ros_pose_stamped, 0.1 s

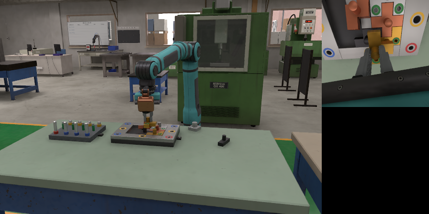R 679 -43 958, 0 0 -100, -33 94 0, 16. Camera 1772 459 1331, -90 -36 -26, -37 93 -1
pose: {position: {x: 0.6791, y: -0.0434, z: 0.9581}, orientation: {x: -0.170, y: 0.986, z: 0.002, w: 0.001}}
gripper: {position: 0.0165}

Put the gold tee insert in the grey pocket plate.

pose: {position: {x: 0.6743, y: -0.0961, z: 0.9573}, orientation: {x: -0.166, y: 0.986, z: -0.001, w: 0.001}}
gripper: {position: 0.0116}
